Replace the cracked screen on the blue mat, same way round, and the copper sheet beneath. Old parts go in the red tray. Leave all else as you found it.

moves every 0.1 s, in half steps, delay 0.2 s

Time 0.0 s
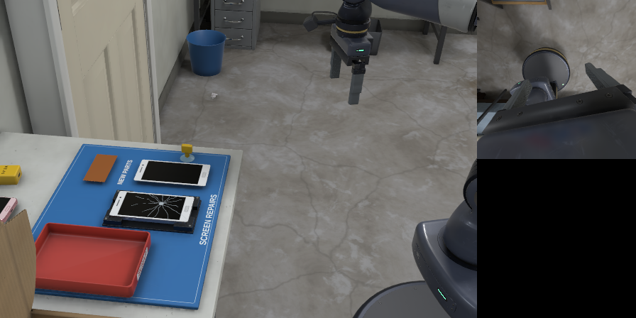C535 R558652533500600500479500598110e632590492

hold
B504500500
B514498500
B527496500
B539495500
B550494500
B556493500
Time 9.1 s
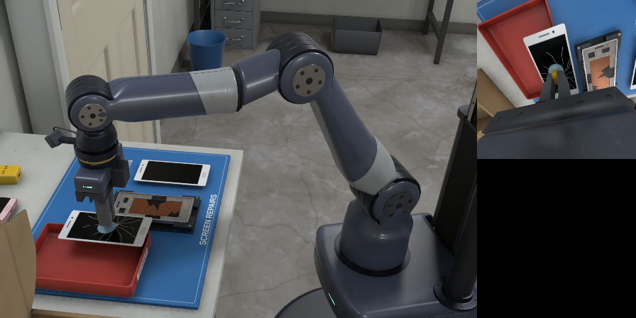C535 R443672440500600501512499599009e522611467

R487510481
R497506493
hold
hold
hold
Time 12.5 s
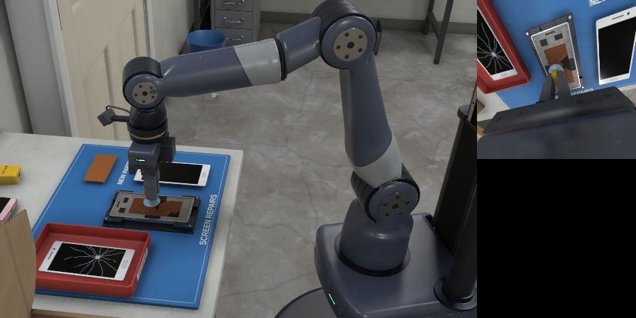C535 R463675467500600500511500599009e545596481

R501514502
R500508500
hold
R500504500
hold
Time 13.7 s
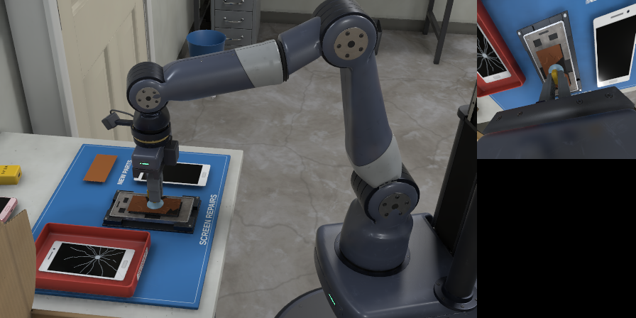C535 R462675466500600500511500599009e544597480

R445494426500502500500
R441498421
R443498425498502501500
R445498430498504501500
R454500439
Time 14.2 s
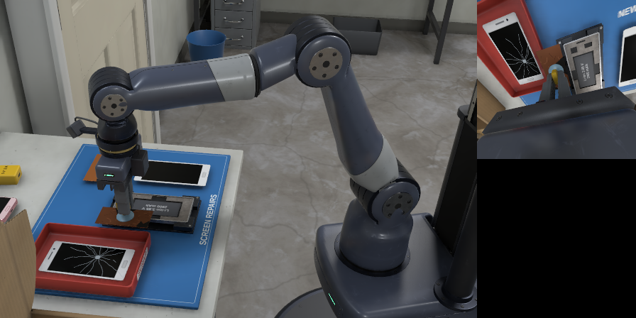C535 R449672448501600500513500599009e528606471

R463504451
R477506467
R486510484
R495506493
hold
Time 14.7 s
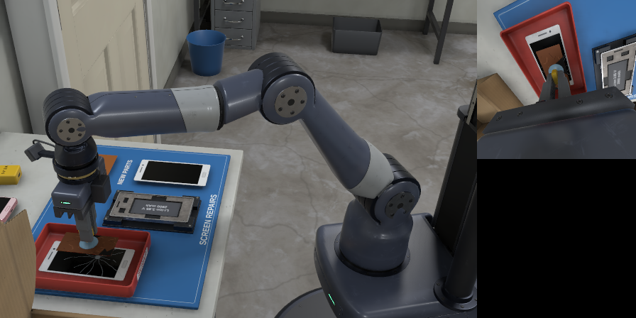C535 R438674434500600500514500599009e517615464

hold
hold
R502512504
R501526502
R501528502
R503524501
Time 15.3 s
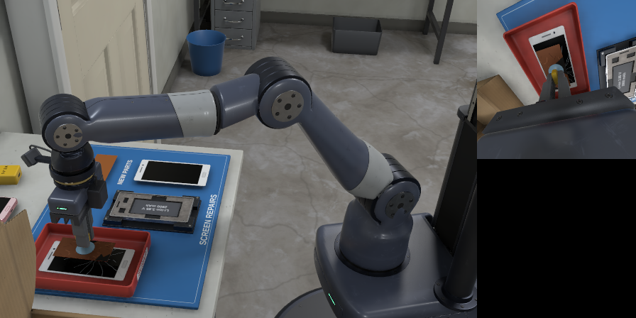C535 R438676433500600500514500599009e517616464

R503516501
R503508501500502504500
R503502501502502514500
R505500502504500524500
R507500501506500533500
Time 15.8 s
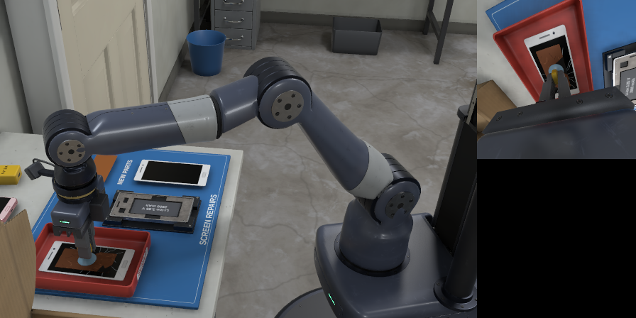C535 R438681433499600500515500599009e518615464

R507500501506500533500
R504492500503500521500
R502478504501502506500
R502462514498516495500
R502452530496530486500
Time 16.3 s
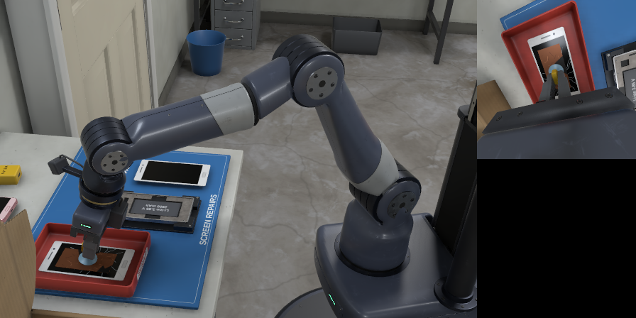C535 R439680433475597503515500599009e530606465

R500464559493544479500
R496482585491556474500
R492494602487562475500
R491498604487562481500
R490498607492564491500
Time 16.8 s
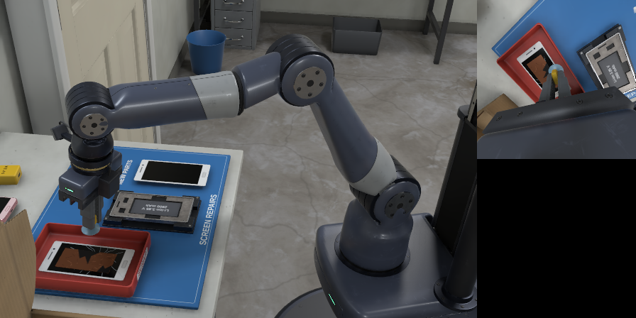C535 R438672448493600504551500586009e523609472

R487498610499566498500
R487498609500566500500
R487498609500566500500
R488500606500562500500
R488500601503560501500
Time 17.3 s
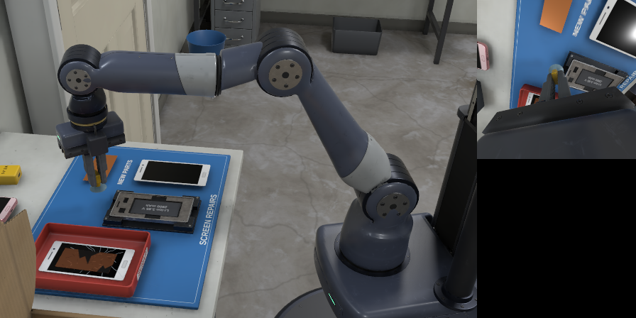C535 R434672478500600499592500540009e519611484

R488504588503554501500
R493510569500542500500
R496518541500526500500
R499522518500512500500
R500514504
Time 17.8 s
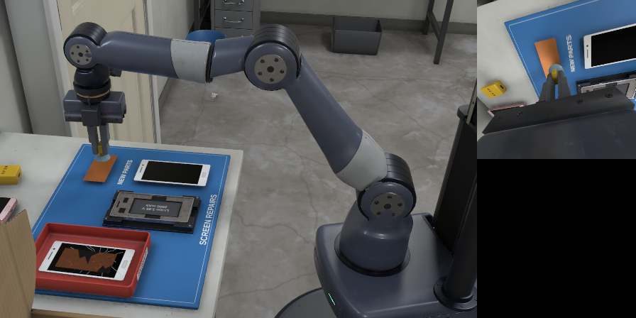C535 R431674501500600500600500492009e516614493

R501504502500502500500
hold
hold
R502498499
hold
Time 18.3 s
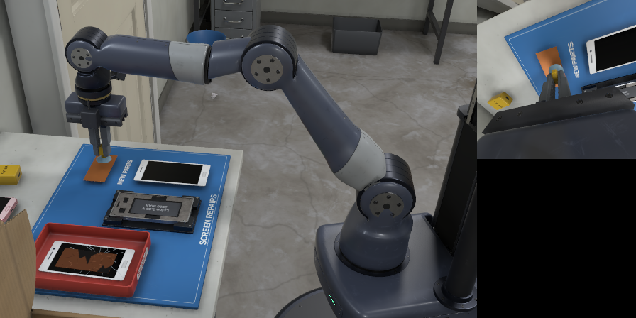C535 R431677502500600500599500488009e515614493

R501498497
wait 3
R498506501
R494514501
R493516499
R496514500501500502500
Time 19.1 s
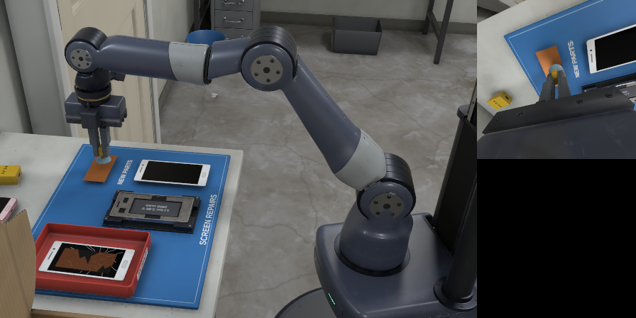C535 R430678502500600500599500488009e515615493

R498510501
R500508500
R502508499
hold
R501496502
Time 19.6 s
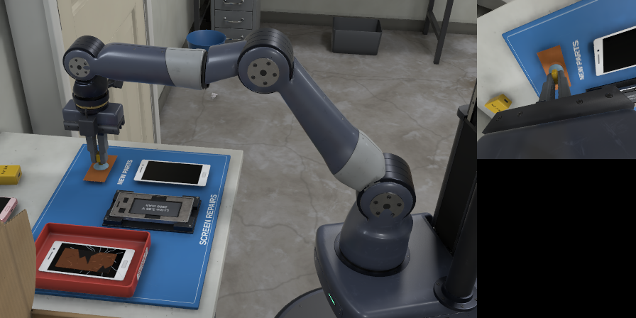C535 R429681502500600500599500488009e514615493

R503484501498496501500
R507470497500484500500
R515462489500470500500
R528470475500456500500
R542480462500444500500
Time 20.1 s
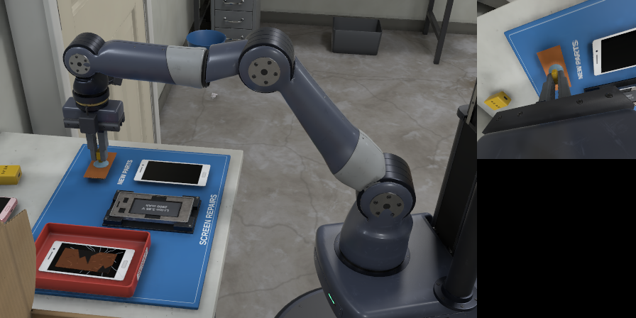C535 R430677501500600500600500497009e515614492

R550490454500438500500
R551496451500436500500
R553498451500434500500
R554500450500434500500
R553500451500436500500
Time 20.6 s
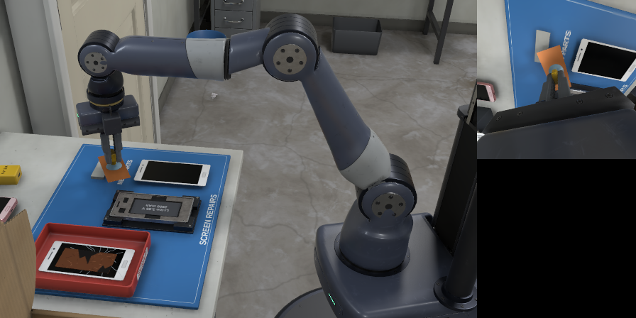C535 R442674490499600500586501550009e528604487

R553498451500434500500
R553498451501434497500
R550500454500436500500
R545502458500442500500
R538502466500454500500
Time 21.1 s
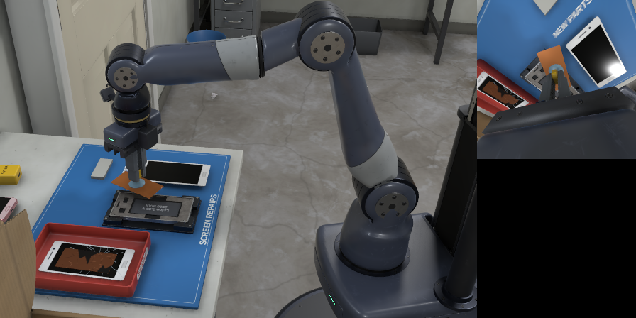C535 R456674476500600500541500591009e541598483

R526508475499472498500
R516512486499488498500
R508508494500496500500
hold
hold
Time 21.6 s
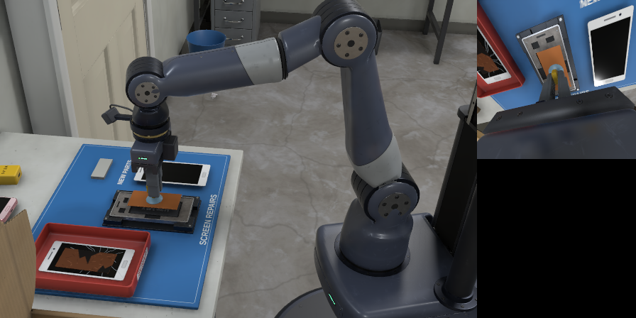C535 R463676469500600500511500599009e545596481

hold
hold
hold
R499500503
hold
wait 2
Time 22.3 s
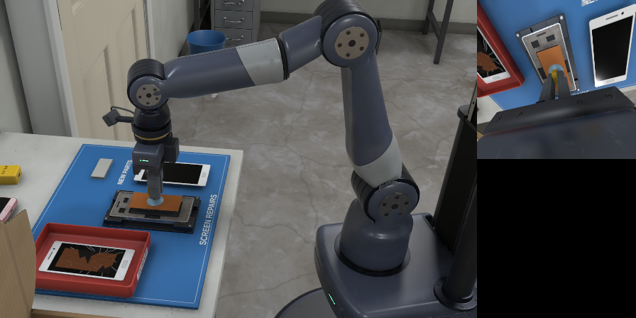C535 R463676469500600500512500599009e545596481

R502506499499498498500
R505514496
R503514497499500498500
R501510497
hold
R501504497
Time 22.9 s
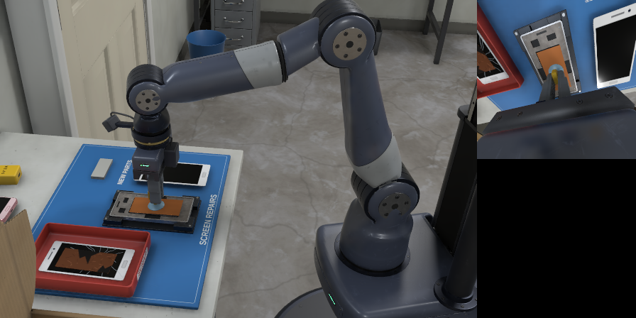C535 R463679468501600500511500599009e544596481

R499502498500500500500
R497502499
R498502501
R501502502499500503500
hold
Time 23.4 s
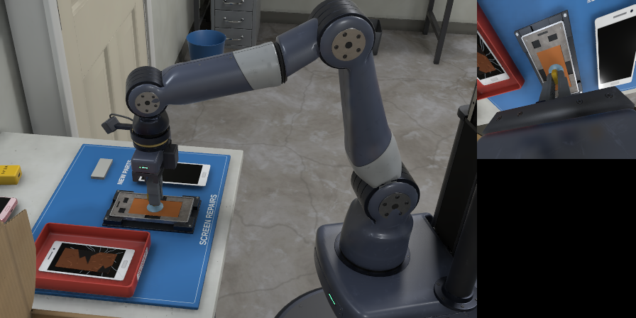C535 R463679468501600500511500599009e543596481

R501502502500500500500
hold
hold
R503500501501500513500
R505500502503500527500
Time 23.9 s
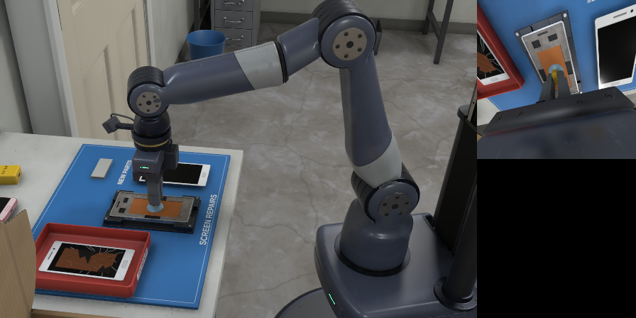C535 R463679468500600500511500599009e544596481

R507500501505500535500
R507500501505500535500
R504494500503500523500
R502484505501500506500
R502478519499500494500
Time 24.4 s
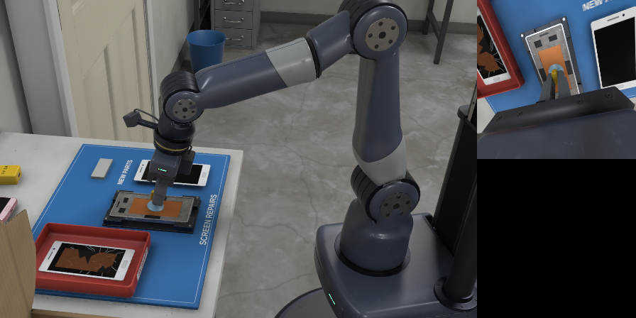C535 R464678468474597503511500599009e558592482

R505476537499500487500
R511484559499500483500
R514494572497500477500
R515500583497500473500
R514500581498500475500
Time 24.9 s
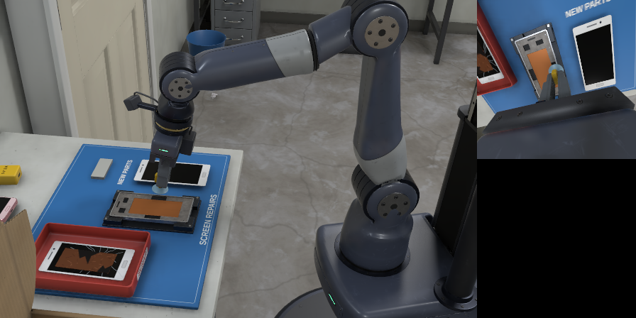C535 R466674480487599501511500599009e556592485

R512502571498500481500
R509504560500500489500
R507508541
R503510523
R502506510
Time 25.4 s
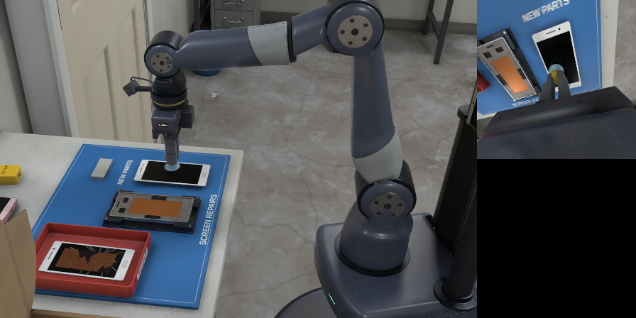C535 R469675497502600499511501599009e550594489

R502502504
hold
hold
R500506500
R500514500
R500516500
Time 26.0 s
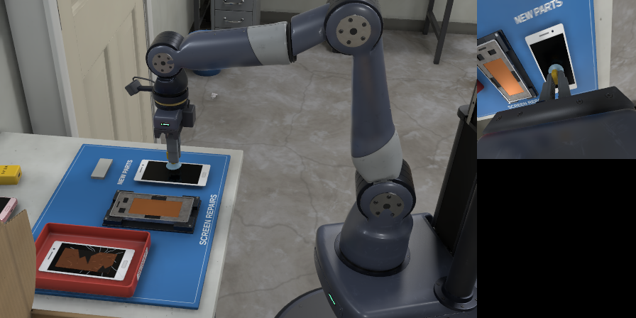C535 R469676498501600500511500599009e550594489

R497512499
R500512500
R500512500
R500508500
hold
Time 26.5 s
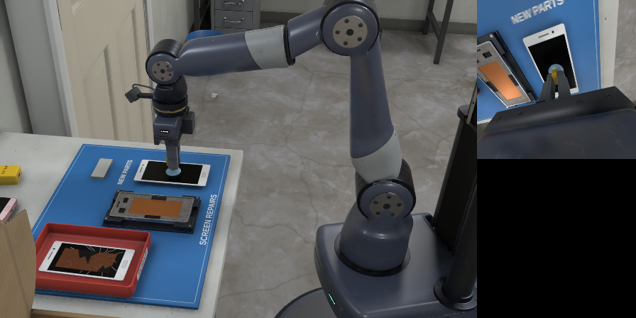C535 R469680498501600500511500599009e548595489

R500498500
R499488498
R498472490
R496464476
R491472454
R484486435
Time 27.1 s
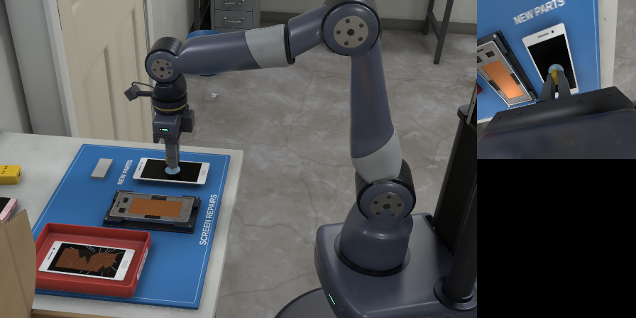C535 R468677497501600500511500599009e549594488

R481494423
R481498421
R483500431
R487502445
R492504462
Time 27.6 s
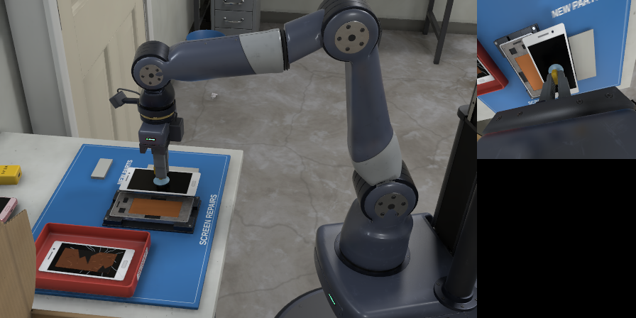C535 R464674478502600500511500599009e545596483

R494506476
R498504490
hold
hold
hold
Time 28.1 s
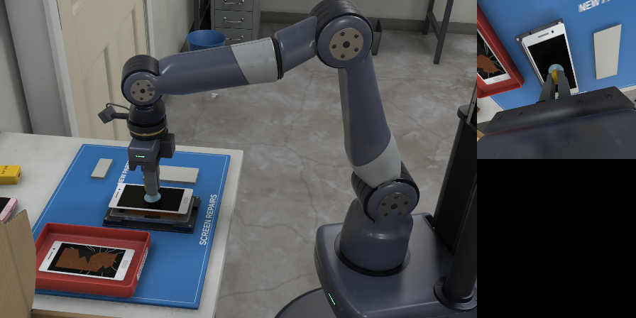C535 R462675470501600500511500599009e543597481

R504506494
R508514488499500498500
R507514490
R503508497
R499504498
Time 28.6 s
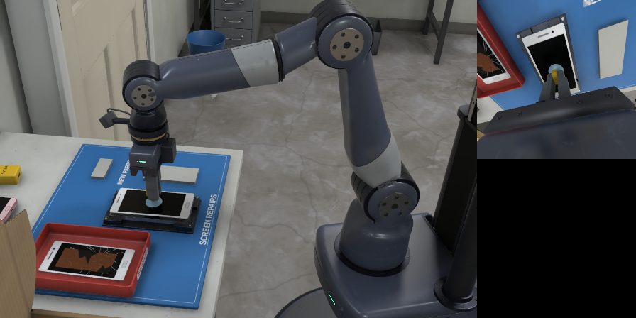C535 R463678468502600500511500599009e543597481

R499502498
R497502499
hold
R498502501501500502500
R501502502
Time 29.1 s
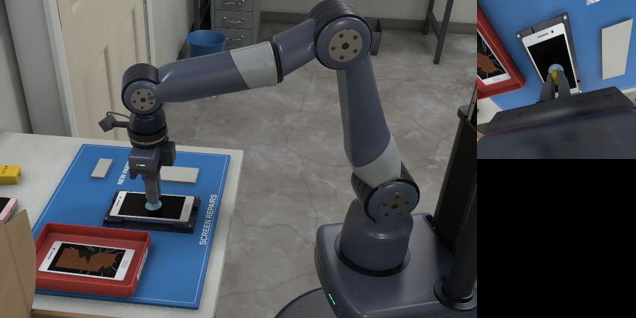C535 R462678468502600500511500599009e542597481

hold
hold
R503500503500500515500
R505500502502500530500
R504500500505500537500
R504500500505500535500
